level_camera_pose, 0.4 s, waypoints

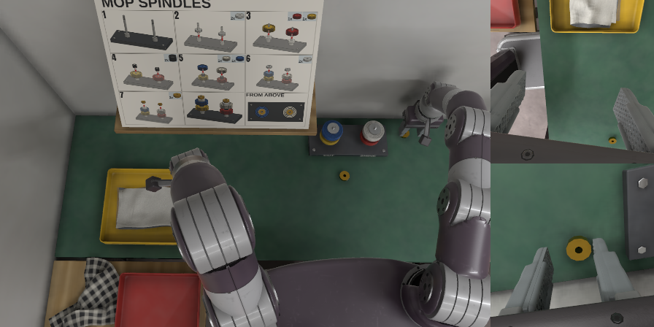R 493 1238 527, 0 100 0, -100 0 2, 43. L -100 977 245, 0 100 -1, 19 1 98, 93. Base. Camera 1287, 0 95 32, 100 1 0
R623809382500600500400500502043 L475744311500600499519501598093 B500500500

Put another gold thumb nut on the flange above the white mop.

R621814383500600499400500504043
